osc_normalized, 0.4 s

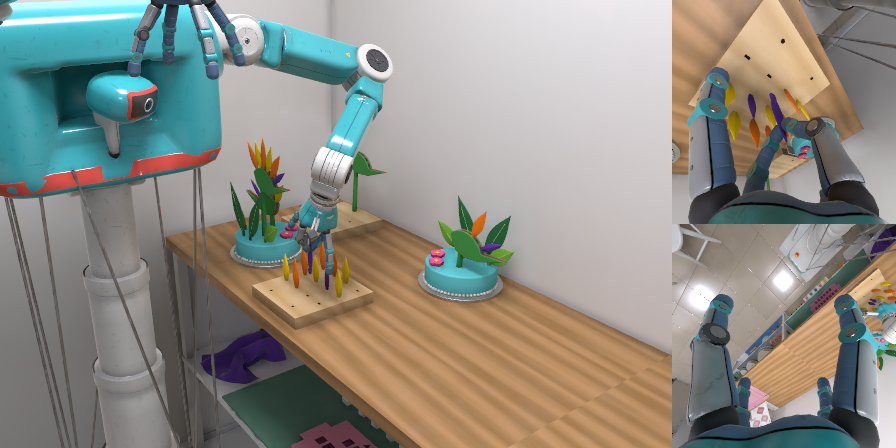R 419 21 604, 0 0 -100, 0 100 0, 126, tips 0 -73 123, 72 0 123, 0 72 123, -72 0 123. L 125 381 145, -38 -3 -92, 5 -100 1, 0, tips 0 6 122, 76 0 122, 0 -6 123, -75 0 121. Base. Camera 1278 -329 738, -77 52 -37, 56 83 -1

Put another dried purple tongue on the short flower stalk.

[0.000, 0.000, 0.000, 0.000, 0.000, 0.000, -1.00, 0.000, 0.000, 0.000, 0.000, 0.000, 0.000, 0.000, 0.000, 0.000, 0.000, 0.000, 0.000, 0.199, 0.270, 0.380, 0.106, -0.102, 0.631, 1.00, 0.000, 0.000, 0.000, 0.000, 0.000, 0.000, 0.000, 0.000, 0.000, 0.000, 0.000, 0.000, 0.000, 0.000, 0.000]
